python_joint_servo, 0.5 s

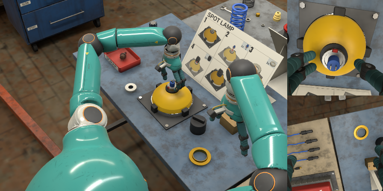R joints 152 49 -87 89 128 -97 -17, 439 -21 320, 0 0 -100, 0 100 0, 126, tips 0 -75 146, 12 74 147, -12 74 147. L joints 93 96 -60 97 -79 91 128, 494 427 126, 1 -1 -100, -22 97 -1, 63, tips 0 41 145, 12 -40 146, -12 -39 147. Torso joints 387. Base. Camera -66 -562 1193, 28 65 -71, 90 -43 -3
right.servo_j([2.652, 0.855, -1.522, 1.547, 2.227, -1.688, -0.301])
right.gripper.move(0.126)
right.move_thumb(0.000, -0.075, 0.146)
right.move_index(0.012, 0.074, 0.147)
right.move_middle(-0.012, 0.074, 0.147)
left.servo_j([1.623, 1.680, -1.051, 1.689, -1.375, 1.594, 2.236])
left.gripper.move(0.063)
left.move_thumb(0.000, 0.041, 0.145)
left.move_index(0.012, -0.040, 0.146)
left.move_middle(-0.012, -0.039, 0.147)
torso.move(0.387)
base.move(0.000, 0.000, 0.000)

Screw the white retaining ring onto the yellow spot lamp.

right.servo_j([2.652, 0.855, -1.522, 1.548, 2.227, -1.688, -0.300])
left.servo_j([1.655, 1.721, -1.020, 1.682, -1.344, 1.659, 2.253])
left.gripper.move(0.064)
left.move_middle(-0.012, -0.040, 0.147)
